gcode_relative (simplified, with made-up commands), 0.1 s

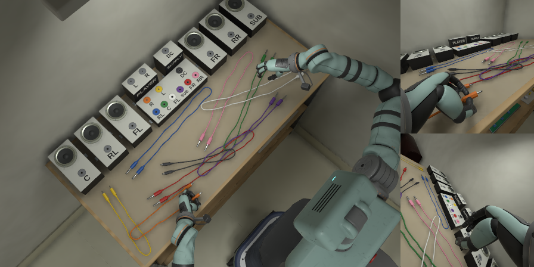R 560 -314 228, 22 13 -97, 84 48 25, 23, tips 13 22 105, 18 57 105, 4 57 105. L 476 132 21, -10 -60 -80, -98 17 -1, 0, tips 15 -31 90, 15 -50 91, 5 -37 53. Base. Camera 289 304 1421, 23 -25 -94, -73 -68 0

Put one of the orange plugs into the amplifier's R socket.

T2 G91 G1 X3.3 Y-2.8 Z9.4 A2.0 B-0.4 C-1.2 S0.0
